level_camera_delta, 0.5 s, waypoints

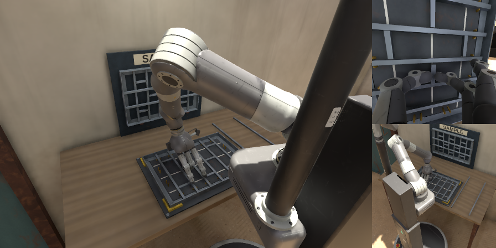R 30 653 677, 27 96 -13, 44 -24 -87, 3, tips 0 -16 157, 30 95 176, 0 11 160, -30 95 176. Base. Camera 680, 2 53 85, 100 -3 0

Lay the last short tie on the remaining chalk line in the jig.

R500508500491500517497t500515491i500500500m500477485r500500500 B500500500
